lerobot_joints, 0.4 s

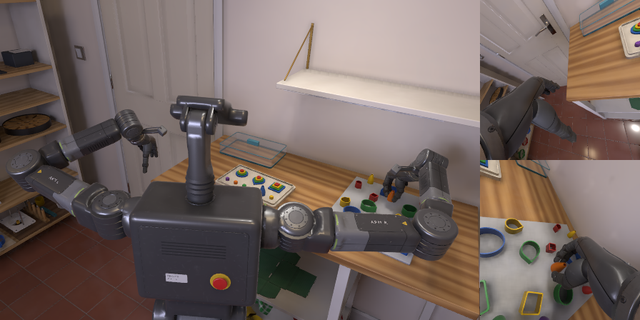R joints 119 92 -105 76 107 -68 -34, 420 -614 70, 0 0 -100, 97 26 0, 17, tips 15 30 124, 24 61 125, 6 62 125, -10 41 57, -22 42 52. L joints 103 68 -77 123 74 -84 55, 446 270 137, 0 0 -100, -100 0 0, 96, tips 15 12 123, 21 -106 124, 4 -106 125, -13 -107 122, -28 -104 102. Torso joints 252. Base. Camera -617 -130 758, 87 5 -49, 8 -100 2
{"right_j1.pos": 118.6, "right_j2.pos": 91.9, "right_j3.pos": -104.6, "right_j4.pos": 75.7, "right_j5.pos": 106.6, "right_j6.pos": -67.5, "right_j7.pos": -33.7, "right_grip.pos": 18, "right_thumb_x.pos": 15.3, "right_thumb_y.pos": 29.6, "right_thumb_z.pos": 124.0, "right_index_x.pos": 23.9, "right_index_y.pos": 61.2, "right_index_z.pos": 125.1, "right_middle_x.pos": 6.4, "right_middle_y.pos": 61.9, "right_middle_z.pos": 125.1, "right_ring_x.pos": -9.5, "right_ring_y.pos": 41.4, "right_ring_z.pos": 56.7, "right_little_x.pos": -21.7, "right_little_y.pos": 41.7, "right_little_z.pos": 51.5, "left_j1.pos": 103.2, "left_j2.pos": 68.3, "left_j3.pos": -77.3, "left_j4.pos": 123.4, "left_j5.pos": 74.0, "left_j6.pos": -84.3, "left_j7.pos": 54.8, "left_grip.pos": 100, "left_thumb_x.pos": 15.1, "left_thumb_y.pos": 12.0, "left_thumb_z.pos": 123.1, "left_index_x.pos": 21.1, "left_index_y.pos": -105.7, "left_index_z.pos": 124.2, "left_middle_x.pos": 4.0, "left_middle_y.pos": -106.2, "left_middle_z.pos": 125.3, "left_ring_x.pos": -12.5, "left_ring_y.pos": -106.9, "left_ring_z.pos": 121.5, "left_little_x.pos": -28.1, "left_little_y.pos": -104.4, "left_little_z.pos": 102.2, "t1.pos": 252.4, "forward.pos": 0.0, "left.pos": 0.0, "turn_left.pos": 0.0}

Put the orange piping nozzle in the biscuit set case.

{"right_j1.pos": 118.0, "right_j2.pos": 91.7, "right_j3.pos": -101.0, "right_j4.pos": 88.8, "right_j5.pos": 100.6, "right_j6.pos": -67.5, "right_j7.pos": -19.1, "right_grip.pos": 2, "right_thumb_x.pos": 15.4, "right_thumb_y.pos": 38.2, "right_thumb_z.pos": 121.8, "right_index_x.pos": 23.0, "right_index_y.pos": 56.4, "right_index_z.pos": 123.7, "right_middle_x.pos": 6.3, "right_middle_y.pos": 57.9, "right_middle_z.pos": 123.7, "right_ring_x.pos": -10.1, "right_ring_y.pos": 42.0, "right_ring_z.pos": 56.2, "right_little_x.pos": -21.7, "right_little_y.pos": 41.6, "right_little_z.pos": 50.6, "left_j1.pos": 103.2, "left_j2.pos": 68.3, "left_j3.pos": -77.3, "left_j4.pos": 123.4, "left_j5.pos": 74.0, "left_j6.pos": -84.3, "left_j7.pos": 54.8, "left_grip.pos": 100, "left_thumb_x.pos": 15.1, "left_thumb_y.pos": 12.0, "left_thumb_z.pos": 123.1, "left_index_x.pos": 21.1, "left_index_y.pos": -105.7, "left_index_z.pos": 124.2, "left_middle_x.pos": 4.0, "left_middle_y.pos": -106.2, "left_middle_z.pos": 125.3, "left_ring_x.pos": -12.5, "left_ring_y.pos": -106.9, "left_ring_z.pos": 121.5, "left_little_x.pos": -28.1, "left_little_y.pos": -104.4, "left_little_z.pos": 102.2, "t1.pos": 252.4, "forward.pos": -0.1, "left.pos": 0.0, "turn_left.pos": 0.0}
